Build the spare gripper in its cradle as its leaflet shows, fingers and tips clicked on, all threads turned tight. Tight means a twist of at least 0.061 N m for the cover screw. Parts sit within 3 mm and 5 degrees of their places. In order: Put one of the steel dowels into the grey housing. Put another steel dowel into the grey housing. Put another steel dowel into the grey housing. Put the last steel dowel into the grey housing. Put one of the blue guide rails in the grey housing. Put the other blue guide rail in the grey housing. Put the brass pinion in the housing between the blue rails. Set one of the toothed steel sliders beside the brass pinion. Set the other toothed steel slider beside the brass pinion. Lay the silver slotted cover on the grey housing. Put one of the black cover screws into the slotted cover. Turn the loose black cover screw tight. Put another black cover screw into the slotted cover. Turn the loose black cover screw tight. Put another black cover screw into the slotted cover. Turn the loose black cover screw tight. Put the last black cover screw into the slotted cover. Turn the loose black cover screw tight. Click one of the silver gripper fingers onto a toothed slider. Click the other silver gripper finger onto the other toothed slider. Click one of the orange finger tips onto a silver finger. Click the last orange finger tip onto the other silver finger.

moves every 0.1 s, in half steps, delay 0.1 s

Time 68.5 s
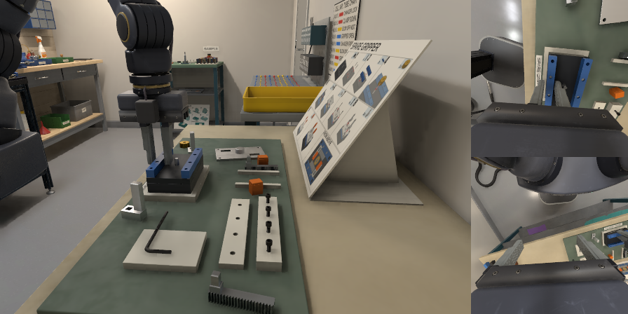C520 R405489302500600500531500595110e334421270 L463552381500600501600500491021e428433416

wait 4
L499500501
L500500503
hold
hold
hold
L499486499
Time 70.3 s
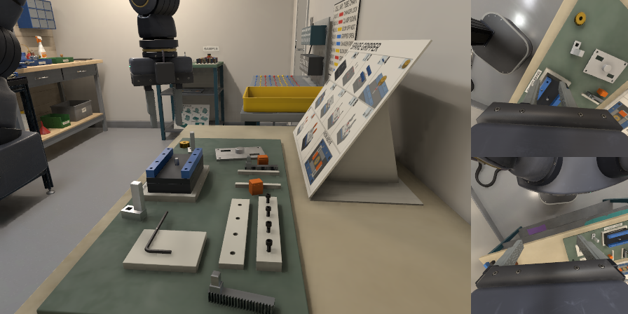C520 R405489302500600500531500595110e334421270 L464539401500600500589500546038e413426422

L504500619501402499500
L501512616501404499500
L502528612500408500500
L501552589500428500500
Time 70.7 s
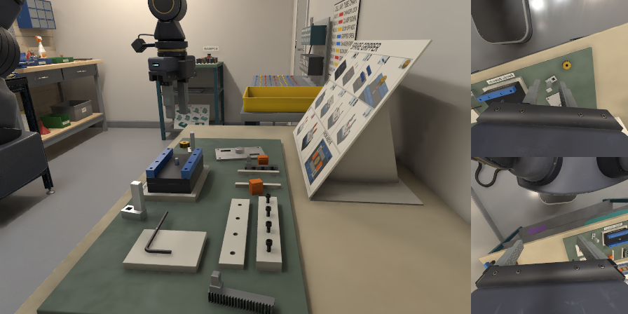C520 R405489302500600500531500595110e334421270 L465541428500600500532500595038e410426426

L501566559500452500500
L500558527501476499500
L499540510
L497518500
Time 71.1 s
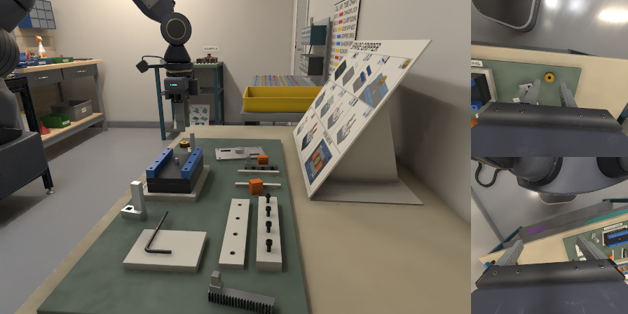C520 R405489302500600500531500595110e334421270 L465552436500600500509500600038e417431428

hold
hold
L499498499
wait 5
L499506499
